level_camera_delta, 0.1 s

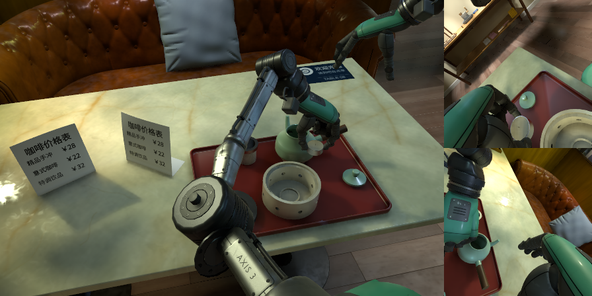R 302 392 682, 0 100 -2, -83 1 56, 96, tips 15 -12 123, 21 106 124, 4 106 125, -13 107 122, -28 104 102. L 192 523 576, -1 100 -1, -100 -1 2, 19, tips 15 -23 124, 15 -70 125, 6 -44 65, -10 -41 57, -21 -41 52. Base. Camera 651, -3 67 74, 100 4 0

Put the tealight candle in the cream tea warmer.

R499500500500500500500 L471495474499490500485t500489497i501511497m500499498r499499499l500500500 B500500500
